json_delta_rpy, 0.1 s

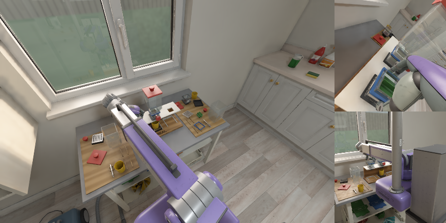R 635 -54 211, -2 0 -100, -10 -100 0, 67, tips 15 6 122, 24 87 123, 6 87 123, -8 29 64, -17 31 56. Base. Camera 22 124 874, 58 -41 -71, -58 -82 0

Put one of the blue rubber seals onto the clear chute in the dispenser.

{"arm": {"grip": 0.74, "thumb": {"thumb_x": 0.0, "thumb_y": -0.9, "thumb_z": 0.1}, "index": {"index_x": 0.1, "index_y": 1.7, "index_z": 0.0}, "middle": {"middle_x": 0.0, "middle_y": 1.6, "middle_z": 0.1}, "ring": {"ring_x": 1.0, "ring_y": 0.9, "ring_z": 0.1}}}
